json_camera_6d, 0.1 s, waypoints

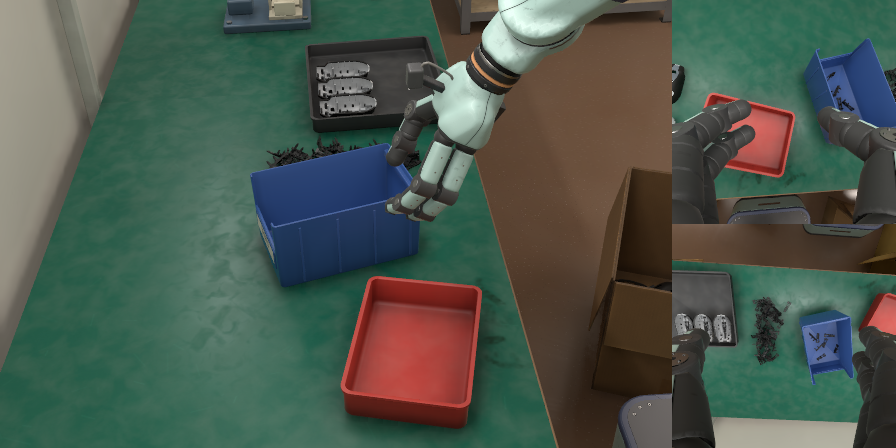R 136 -397 1263, 5 79 62, 3 62 -79, 152, tips 0 -92 177, 15 90 178, -15 90 178. L 85 -57 1066, -48 62 62, -8 -74 67, 69, tips 0 48 177, 15 -44 178, -15 -44 178. Camera 884, -5 -78 -62
{"right": {"position": [0.136, -0.397, 1.263], "rotation": [0.998, -0.059, -0.010, 0.029, 0.616, -0.787], "gripper": 0.152, "thumb": [0.000, -0.092, 0.177], "index": [0.015, 0.090, 0.178], "middle": [-0.015, 0.090, 0.178]}, "left": {"position": [0.085, -0.057, 1.066], "rotation": [-0.874, -0.274, -0.401, -0.076, -0.737, 0.671], "gripper": 0.069, "thumb": [0.000, 0.048, 0.177], "index": [0.015, -0.044, 0.178], "middle": [-0.015, -0.044, 0.178]}}

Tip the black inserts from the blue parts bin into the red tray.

{"right": {"position": [0.136, -0.404, 1.265], "rotation": [0.998, -0.058, -0.010, 0.028, 0.617, -0.786], "gripper": 0.152, "thumb": [0.000, -0.092, 0.177], "index": [0.015, 0.090, 0.178], "middle": [-0.015, 0.090, 0.178]}, "left": {"position": [0.073, -0.071, 1.115], "rotation": [-0.848, -0.300, -0.437, -0.076, -0.747, 0.660], "gripper": 0.060, "thumb": [0.000, 0.040, 0.176], "index": [0.015, -0.039, 0.178], "middle": [-0.015, -0.039, 0.178]}}
